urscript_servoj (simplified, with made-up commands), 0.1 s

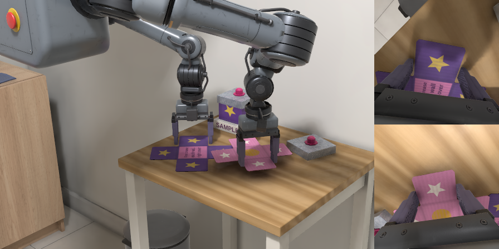R joints 66 39 -95 89 -69 -18 81, 457 -224 44, 0 0 -100, -84 55 0, 79. L joints 68 10 -103 67 -66 -14 12, 480 52 12, 0 0 -100, 71 -71 0, 94. Torso joints 507. Base. Camera -596 -1114 708, 62 69 -38, 73 -68 -4
right: servoj([1.1539, 0.6842, -1.6578, 1.5563, -1.2064, -0.3141, 1.4105])
right: rq_move(41)
left: servoj([1.1815, 0.1793, -1.7905, 1.1752, -1.1567, -0.2451, 0.2027])
left: rq_move(0)
set_torso([0.507])
set_base([0.000, 0.000, 0.0000])

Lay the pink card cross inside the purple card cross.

right: rq_move(48)
left: servoj([1.1951, 0.1916, -1.7772, 1.2023, -1.1777, -0.2424, 0.2198])
set_base([0.000, 0.000, 0.0001])
